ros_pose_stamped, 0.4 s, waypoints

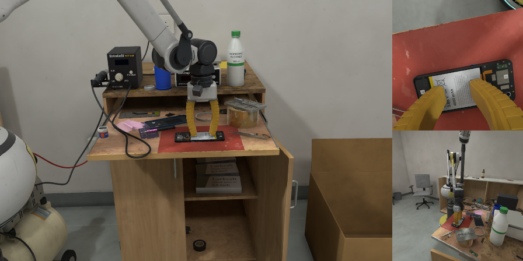R 669 -97 762, 1 0 -100, -71 70 0, 38. Camera -131 -864 1212, 66 66 -37, 70 -72 -3
pose: {position: {x: 0.6688, y: -0.0969, z: 0.7623}, orientation: {x: -0.386, y: 0.922, z: -0.001, w: 0.003}}
gripper: {position: 0.0378}

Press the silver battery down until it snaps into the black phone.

pose: {position: {x: 0.6696, y: -0.0970, z: 0.8192}, orientation: {x: -0.386, y: 0.923, z: 0.003, w: 0.001}}
gripper: {position: 0.0763}
